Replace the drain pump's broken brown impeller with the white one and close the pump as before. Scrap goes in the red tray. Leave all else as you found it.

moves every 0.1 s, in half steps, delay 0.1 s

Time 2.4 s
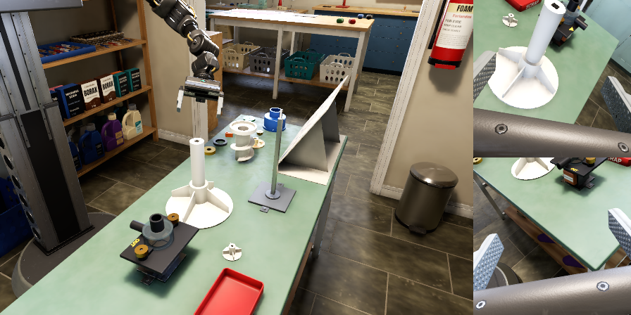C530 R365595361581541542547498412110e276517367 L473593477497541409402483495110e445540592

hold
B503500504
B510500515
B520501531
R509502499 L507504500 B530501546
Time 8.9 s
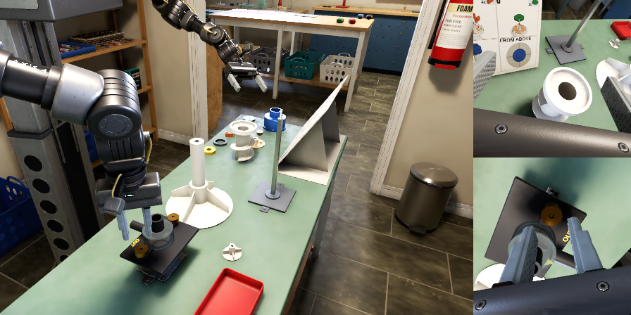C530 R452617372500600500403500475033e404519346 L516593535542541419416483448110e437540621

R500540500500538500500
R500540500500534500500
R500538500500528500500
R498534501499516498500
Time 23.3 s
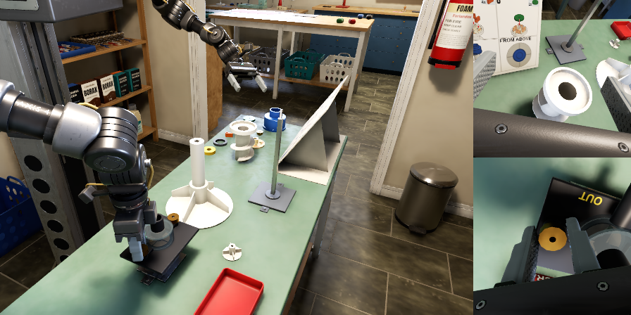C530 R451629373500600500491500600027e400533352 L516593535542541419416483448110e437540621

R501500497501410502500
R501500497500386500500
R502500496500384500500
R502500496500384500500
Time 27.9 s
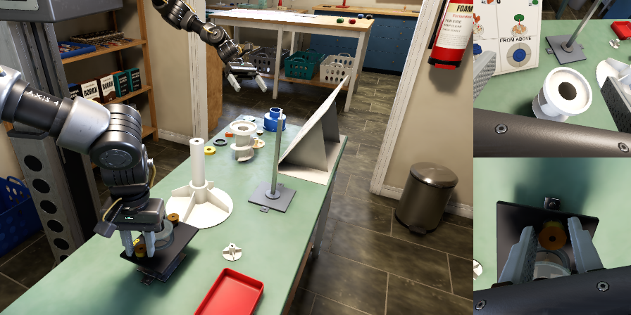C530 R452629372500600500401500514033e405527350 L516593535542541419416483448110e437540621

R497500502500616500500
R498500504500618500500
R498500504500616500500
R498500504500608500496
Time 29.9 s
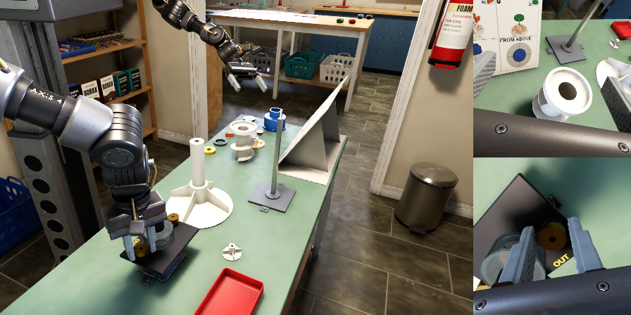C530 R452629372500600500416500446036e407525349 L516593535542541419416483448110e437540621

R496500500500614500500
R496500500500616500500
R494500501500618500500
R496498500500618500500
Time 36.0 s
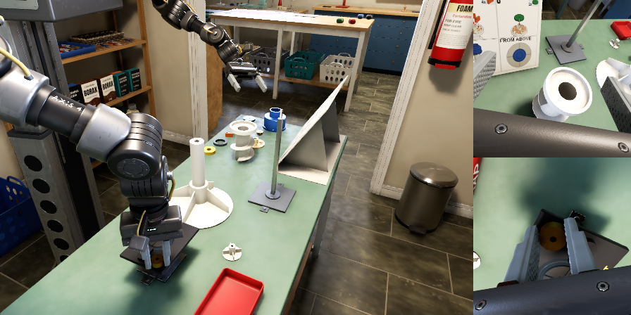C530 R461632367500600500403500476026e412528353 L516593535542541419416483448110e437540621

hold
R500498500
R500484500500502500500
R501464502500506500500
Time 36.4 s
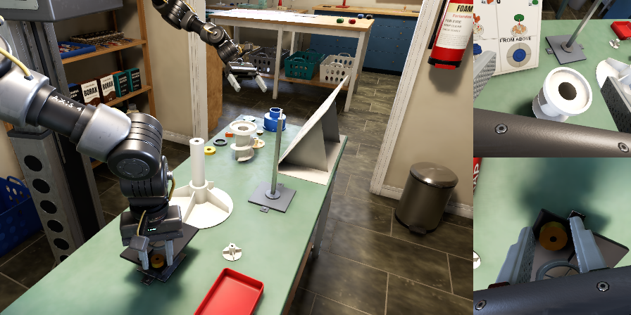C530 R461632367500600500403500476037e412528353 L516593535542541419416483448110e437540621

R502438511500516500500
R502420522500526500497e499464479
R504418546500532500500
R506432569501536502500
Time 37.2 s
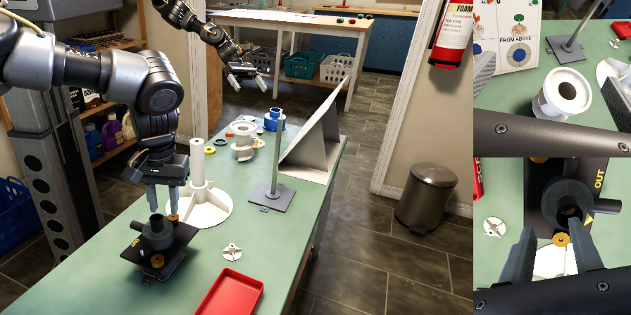C530 R463612388500600500401500515034e418521352 L516593535542541419416483448110e437540621

R504558561501530502500
R502560538501526502500
R501554518500518500500
R500546507500512500500
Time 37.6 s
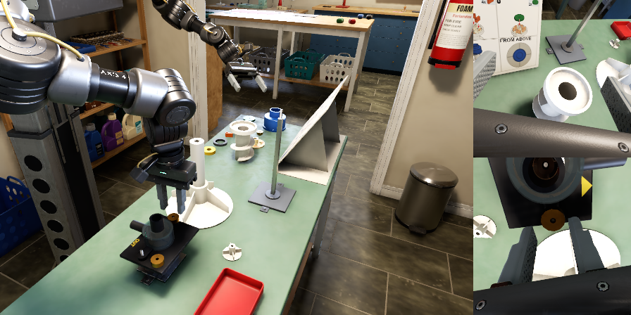C530 R464623400499600500406499534034e424529361 L516593535542541419416483448110e437540621

R500532500
R500524500500508500500
R502512499499538498500
R502504499499572498500
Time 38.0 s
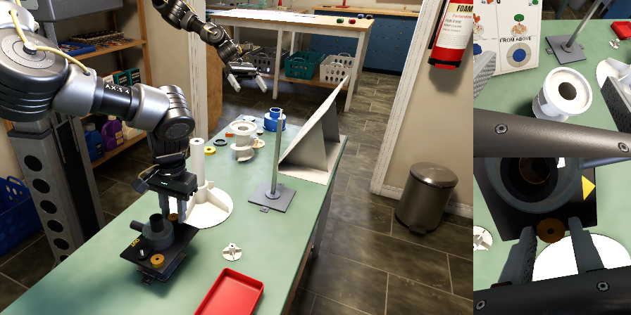C530 R465630400499600500409499541034e424533364 L516593535542541419416483448110e437540621

R501500497500590500500
R502500496502588499500
R501500497500558500500
hold
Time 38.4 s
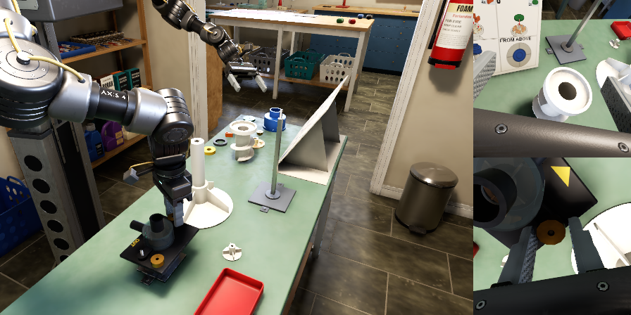C530 R465630399500600500448500585034e421536364 L516593535542541419416483448110e437540621

R501498502500504500500
R501500502500500500482
hold
hold
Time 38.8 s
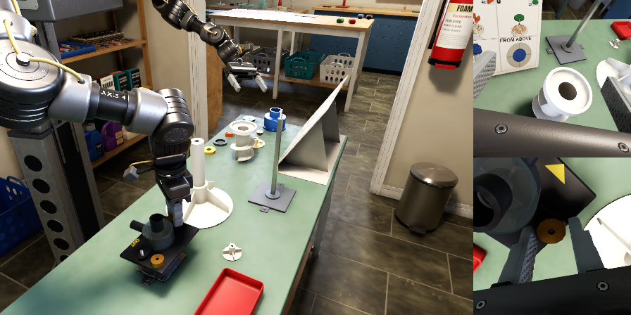C530 R465630400500600500451500587034e421537365 L516593535542541419416483448110e437540621

hold
hold
hold
R498498501500454500500
R497498502500408500500e514480492
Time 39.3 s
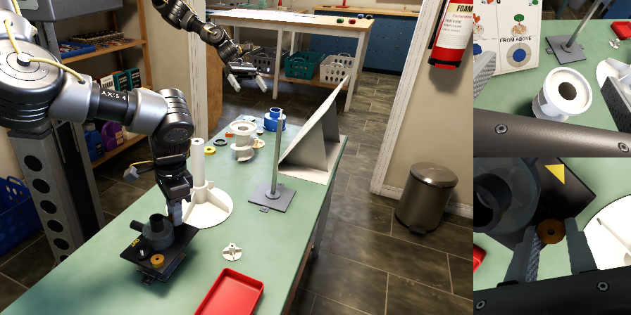C530 R465630400500600500450500586027e421537365 L516593535542541419416483448110e437540621

R497498502500384500500
R496498500500384500500
R496498500500384500500
R495498499500382500500
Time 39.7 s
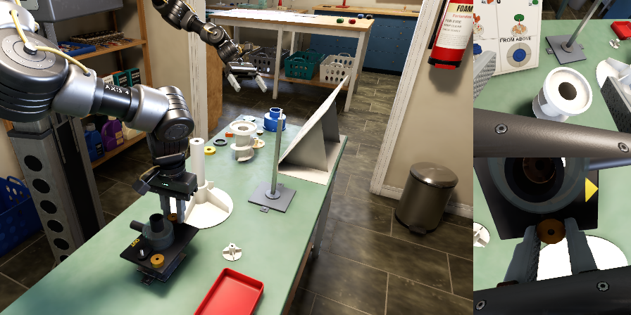C530 R464630400500600500403500524027e424533364 L516593535542541419416483448110e437540621

R495498499500382500500
R495498499500390500506e515476494
R496498498500430500500
R497498499500482500510
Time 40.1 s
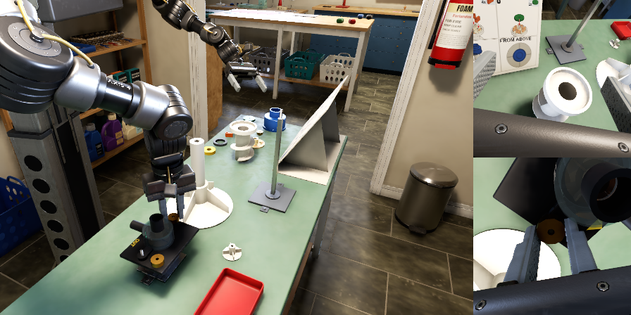C530 R464630400500600500414500449027e427529362 L516593535542541419416483448110e437540621

R500498500500542500506
R503498501500588500500
R503500501500614500500
R503500501500618500500
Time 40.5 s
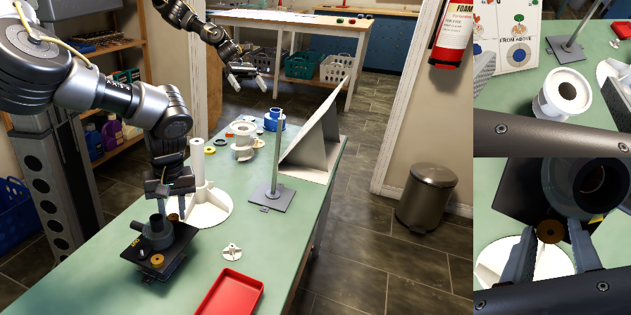C530 R464630400500600500402500482033e426530362 L516593535542541419416483448110e437540621

R504500500500616500500
R504500500500616500500
R503500498500616500500
R502500496500618500500e489514504
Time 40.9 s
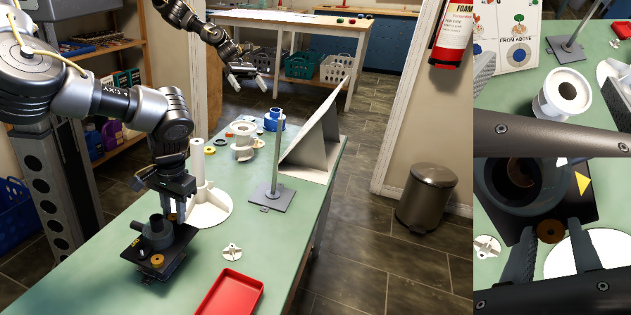C530 R465630400500600500420500560033e423534364 L516593535542541419416483448110e437540621

R502500496500618500500
R502500496500608500497
R499502498500570500500
R500500500500520500483
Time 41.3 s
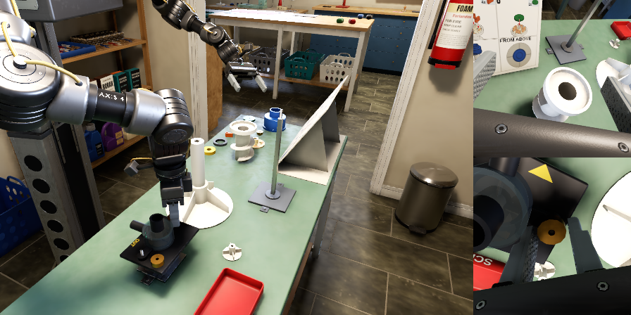C530 R465630399500600500486500599033e420537365 L516593535542541419416483448110e437540621

R499500503500458500500
R499500503500410500500
R499500503500388500500
R498500504500382500500
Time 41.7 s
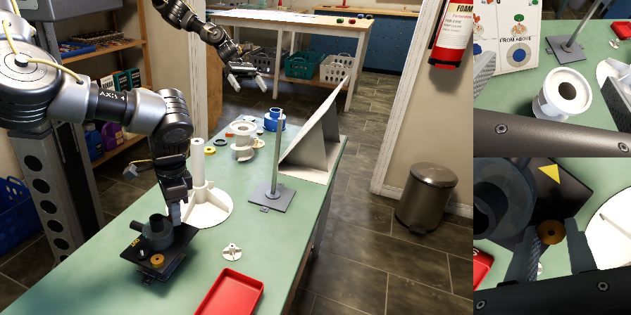C530 R465630400500600500452500588027e421537365 L516593535542541419416483448110e437540621

R498500504500382500500e516476493
R497500502500382500500
R497500502500384500500
R496500500500384500500
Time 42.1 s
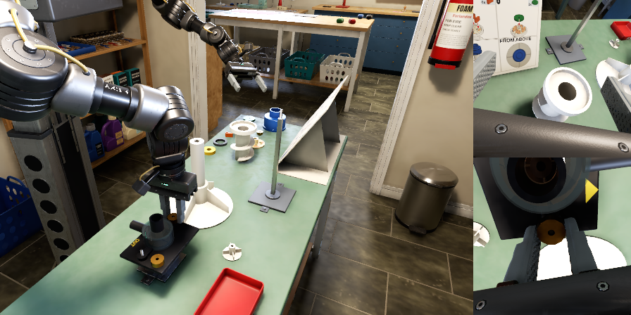C530 R464630400500600500403500523027e424533364 L516593535542541419416483448110e437540621

R496500500500384500500
R496500500500392500506
R496500500500430500500
R498500501500480500510
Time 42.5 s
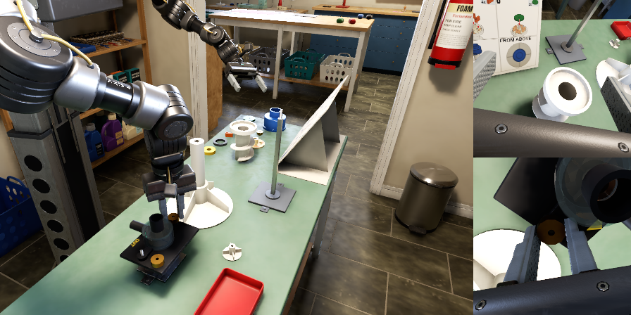C530 R464630400500600500414500449027e426529363 L516593535542541419416483448110e437540621

R499500503500542500506
R502498499500590500500e492512502
R503500501500612500500
R503500498500616500500
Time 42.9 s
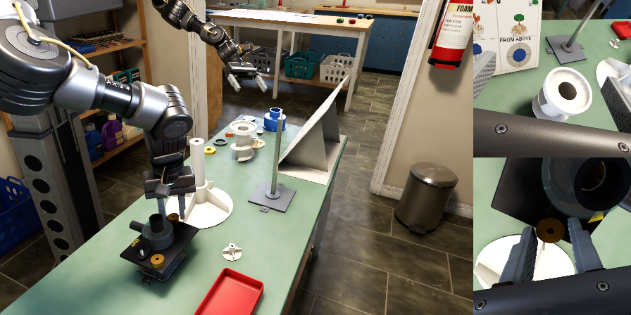C530 R464629400500600500401500483033e426530363 L516593535542541419416483448110e437540621

R504500500500616500500
R505500497500618500500
R503500498500616500500
R502500496500618500500e489514504
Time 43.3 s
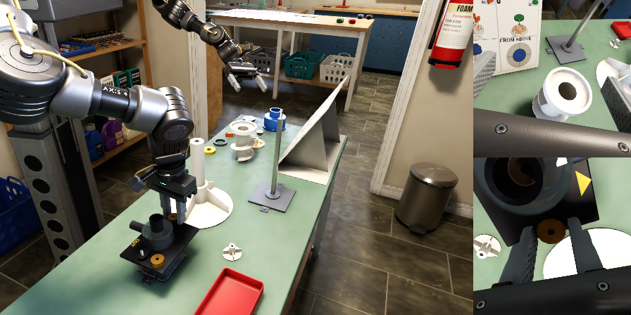C530 R465630400500600500420500560033e423534364 L516593535542541419416483448110e437540621

R501500497500618500500
R502500496500610500496
R499500498500570500500
R502500499500520500483
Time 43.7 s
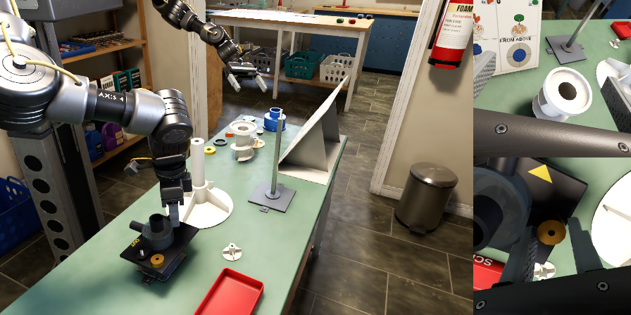C530 R465630399500600500486500599030e420537365 L516593535542541419416483448110e437540621

R501500502500458500500
R499500503500412500500
R499500503500386500500
R498500504500382500500
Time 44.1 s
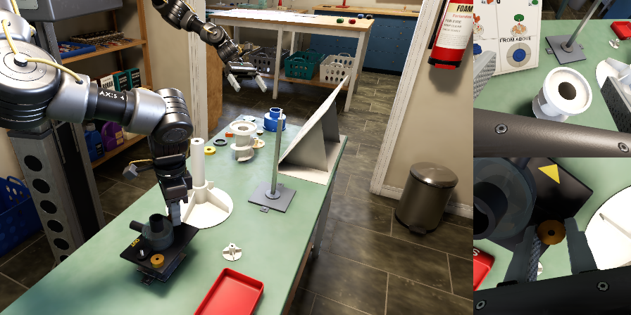C530 R465630399500600500452500588027e421537365 L516593535542541419416483448110e437540621

R498500504500384500500e516478493
R497500502500384500500
R497500502500382500500
R496500500500382500500
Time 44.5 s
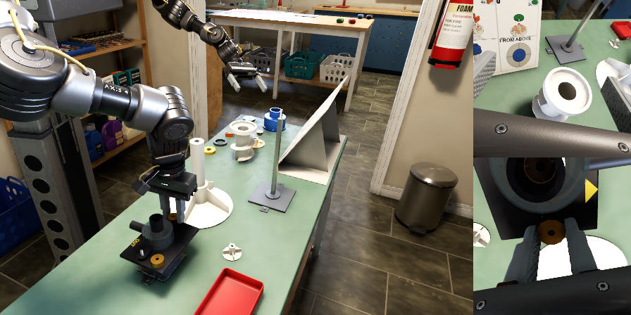C530 R464630400500600500403500524027e424533363 L516593535542541419416483448110e437540621

R496500500500384500500
R496500500500390500506
R496500500500430500500
R498500501500480500510
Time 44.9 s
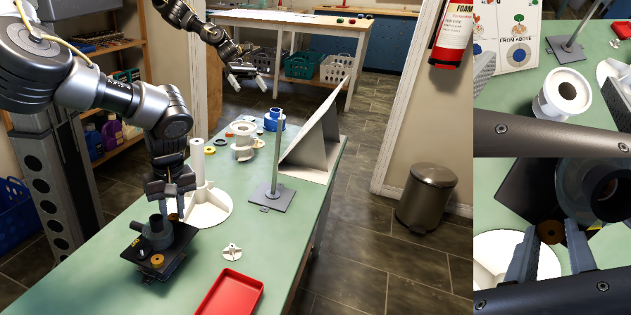C530 R464630400500600500414500449027e426529362 L516593535542541419416483448110e437540621

R499500503500542500506e498502501
R500500500500590500500
R503500501500612500500
R504500500500618500500
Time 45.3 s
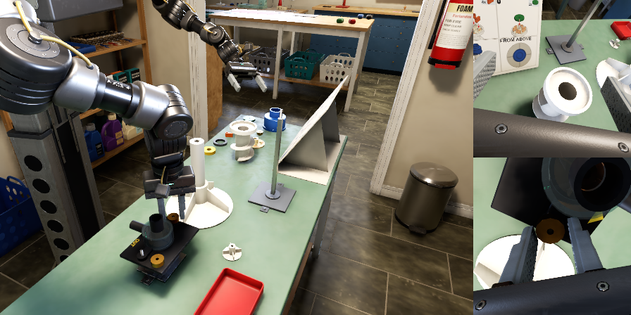C530 R464630400500600500402500483033e426530363 L516593535542541419416483448110e437540621

R506500499500616500500
R503500498500618500500
R503500498500618500500
R502500496500618500500e489516504
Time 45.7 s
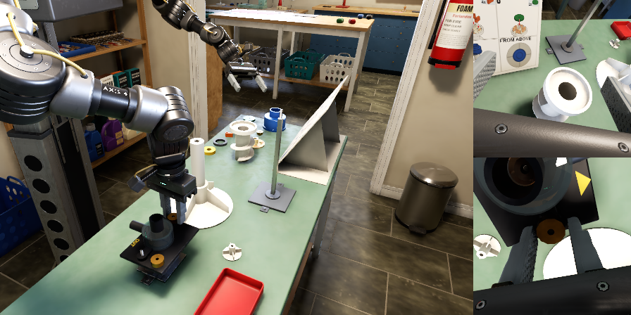C530 R465630400500600500421500561033e423534364 L516593535542541419416483448110e437540621

R501500495500616500500
R502500496500610500497
R499500498500570500500
R500498500500518500483
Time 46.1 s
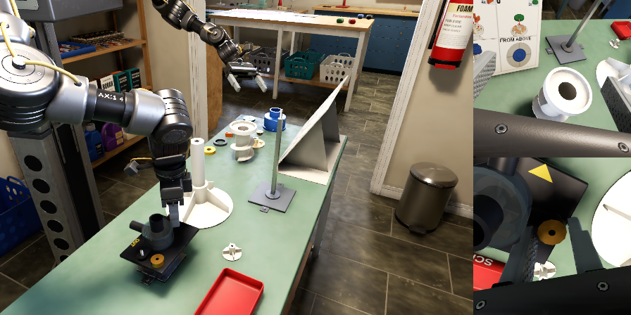C530 R465630399500600500486500599030e420538365 L516593535542541419416483448110e437540621

R499500503500456500500
R499500503500412500500
R499500503500388500500
R498500504500382500500e519478493
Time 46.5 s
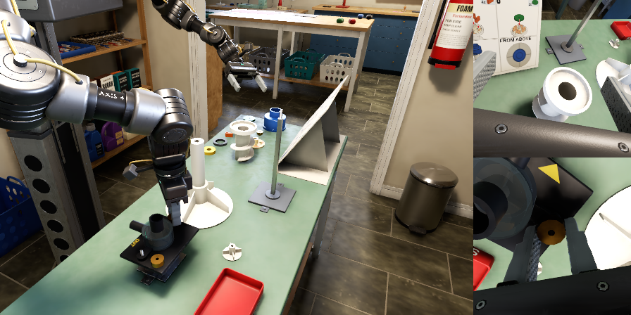C530 R465630400500600500452500588027e421537365 L516593535542541419416483448110e437540621

R498500504500384500500
R497500502500384500500
R497500502500382500500
R496500500500382500500
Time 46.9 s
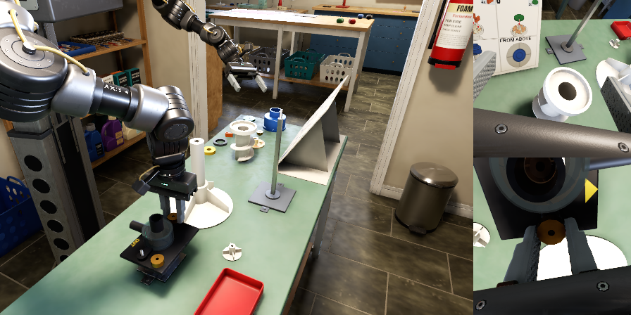C530 R464630400500600500403500524027e424533363 L516593535542541419416483448110e437540621

R496500500500382500500
R496500500500392500500
R496500500500430500500
hold
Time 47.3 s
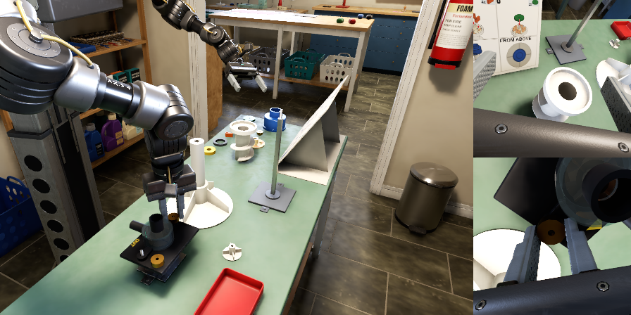C530 R464630400500600500414500449027e426529362 L516593535542541419416483448110e437540621

hold
hold
R498500501500502500506
R498500501500510500510
R499500503500548500506e497502499
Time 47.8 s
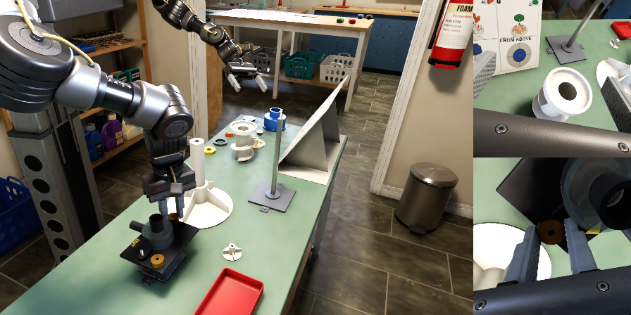C530 R464630400500600500417500444031e427529362 L516593535542541419416483448110e437540621

R501500502500590500500
R504498500500614500500
R504500500500618500500
R505500497500618500500
